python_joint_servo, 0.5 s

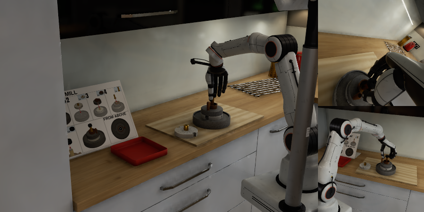R joints -1 21 86 -46 55 40, 745 -57 165, 0 0 -100, 79 -62 0, 46, tips 21 33 176, 30 100 178, 6 100 178, -18 101 173, -39 104 155. Torso joints 503. Base. Camera -901 1116 783, 84 -44 -32, -46 -89 0
arm.servo_j([-0.013, 0.364, 1.504, -0.794, 0.961, 0.706])
arm.gripper.move(0.046)
arm.move_thumb(0.021, 0.033, 0.176)
arm.move_index(0.030, 0.100, 0.178)
arm.move_middle(0.006, 0.100, 0.178)
arm.move_ring(-0.018, 0.101, 0.173)
arm.move_little(-0.039, 0.104, 0.155)
torso.move(0.503)
base.move(0.000, 0.000, 0.000)

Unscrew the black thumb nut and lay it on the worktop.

arm.servo_j([-0.012, 0.361, 1.505, -0.793, 0.962, 0.703])
arm.gripper.move(0.030)
arm.move_thumb(0.021, 0.042, 0.176)
arm.move_index(0.030, 0.089, 0.178)
arm.move_middle(0.006, 0.090, 0.178)
arm.move_ring(-0.018, 0.091, 0.173)
arm.move_little(-0.039, 0.093, 0.155)
